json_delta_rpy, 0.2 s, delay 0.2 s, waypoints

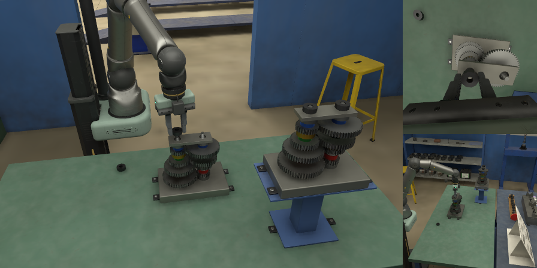R 225 -473 231, 0 0 -100, 98 19 0, 33. Base. Camera 170 -1362 797, 12 83 -55, 99 -16 -2

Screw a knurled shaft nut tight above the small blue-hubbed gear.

{"arm": {"position": {"x": 0.5, "y": -0.6, "z": -13.0}, "rotation": {"roll": -0.4, "pitch": 0.2, "yaw": -2.1}, "grip": 0.00}, "base": {"forward": 0.4, "left": -0.1, "turn_left": 0.0}}
